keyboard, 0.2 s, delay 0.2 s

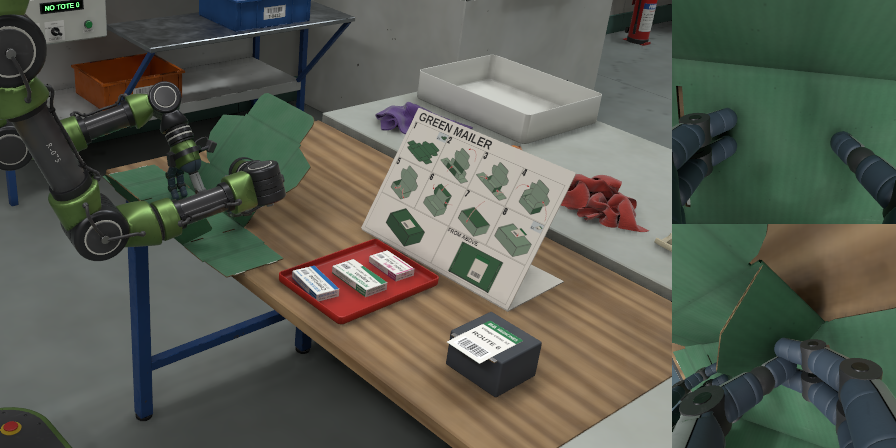R -162 915 1808, -23 82 53, 32 57 -75, 0, tips 0 0 140, 12 2 145, -12 1 145. L -274 948 1892, 7 99 8, 63 2 -78, 70, tips 0 44 145, 12 -43 146, -12 -43 146. Base. Camera 1748, 3 46 89, 100 -7 0

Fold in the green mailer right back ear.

R> thumb 0 -4 2 index 0 4 2 middle 0 4 2 L> x1
